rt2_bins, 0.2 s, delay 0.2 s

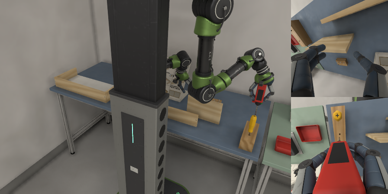R 366 -463 266, -1 -2 -100, -2 100 -2, 35, tips 0 -26 144, 12 26 146, -12 26 146. L 380 -57 186, 9 -42 -90, 36 86 -37, 69, tips 0 44 146, 12 -43 147, -12 -42 147. Base. Camera -880 -494 905, 74 45 -50, 51 -86 -1

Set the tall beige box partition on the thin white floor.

0 128 128 128 128 128 128 215 128 128 128 128 128 128 128 128 128 130 115 138 131 118 92 159 128 126 127 128 128 127 128 128 127 128 128 128
